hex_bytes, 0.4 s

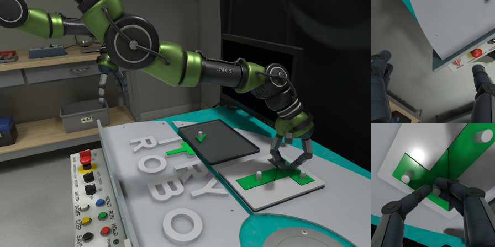R 259 425 628, 0 100 0, -92 0 40, 8, tips 0 -12 145, 12 12 146, -12 15 147. L -293 325 999, 0 100 0, -32 0 -95, 126, tips 0 75 145, 12 -74 147, -12 -74 147. Camera 459, -2 42 91, 100 5 0

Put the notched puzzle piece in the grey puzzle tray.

7F180B7D9800800800FBC80080D8008007F4800800800800801800800800800800000800800800800800800800800800
